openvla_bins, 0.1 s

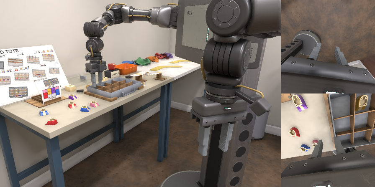R -238 -54 1144, -1 94 34, 56 -27 78, 36. L 167 124 479, -1 94 33, -95 10 -31, 46. Base. Camera 425, 1 -94 -33

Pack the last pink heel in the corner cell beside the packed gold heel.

127 137 114 127 127 128 84 128 128 128 128 128 128 106 128 128 128
